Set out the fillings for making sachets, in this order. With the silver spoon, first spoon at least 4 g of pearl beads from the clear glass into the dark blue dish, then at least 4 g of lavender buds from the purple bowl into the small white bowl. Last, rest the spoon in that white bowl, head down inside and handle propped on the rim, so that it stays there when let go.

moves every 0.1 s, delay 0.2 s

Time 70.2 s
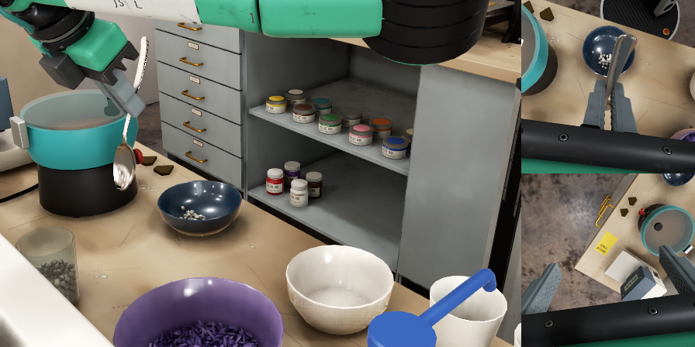C526 R462500509501600501494501400110e495458594 L461564426536584541576500435008e532518379

L479502475493500506500
L484501482494500505500
L492500491496500503500
hold
hold
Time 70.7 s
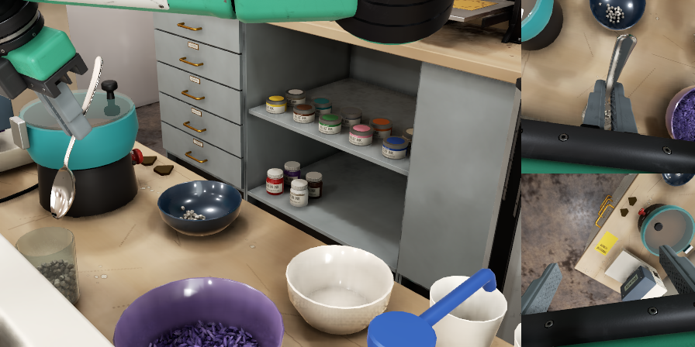C526 R462500509501600501494501400110e495458594 L449566412527591531576500435008e527515381

L502499501
hold
hold
L498504498501500500500e493498505
L495511494502500499500
L493517492502500498500
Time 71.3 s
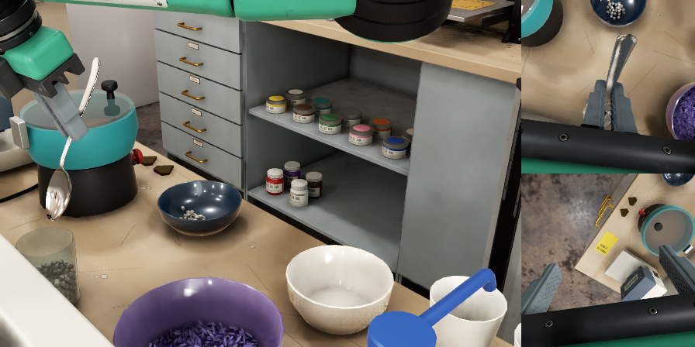C526 R462500509501600501494501400110e495458594 L449566412527591531576500435008e527515381

L494522493502500498500
L496523496502500498500
L499522498502500499500
L501518500
L502515501499500501500
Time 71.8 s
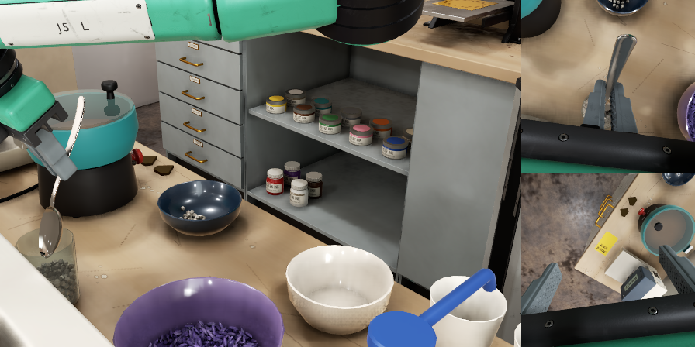C526 R462500509501600501494501400110e495458594 L445577408531588535576500435008e522516386

L502514502498500502500
L502514502498500502500
L502511502496500503500
L501509502494500505500
L502508502491500508500
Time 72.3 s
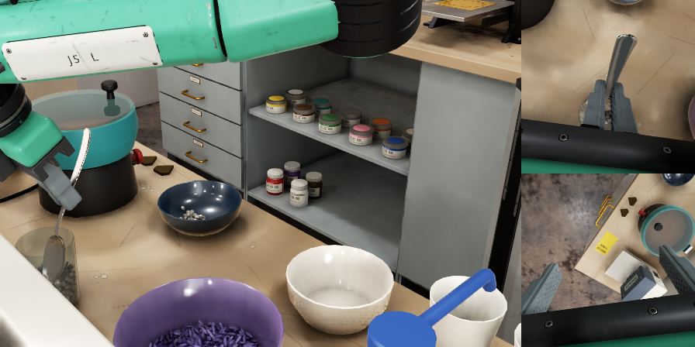C526 R462500509501600501494501400110e495457594 L445586408529590533576500434008e522520388

L504507503488500510500
L505503504487500512500
L506500506487500512500
L507498507488500511500
L507497508488500510500e508496491
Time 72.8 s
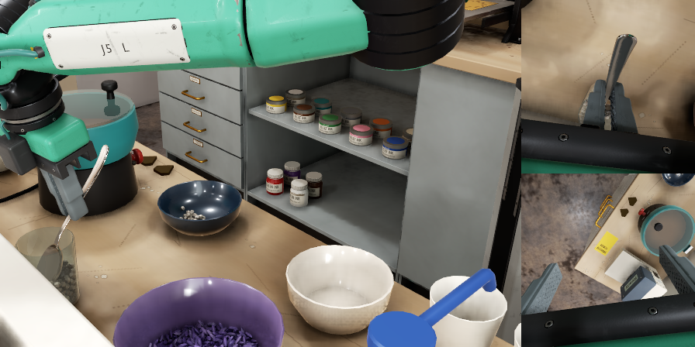C526 R462500509501600501494501400110e495458594 L446590409513598515575500434008e529521383

L506497508490500509500
L505495506491500508500
L505492504494500505500
L504489503
L504487503
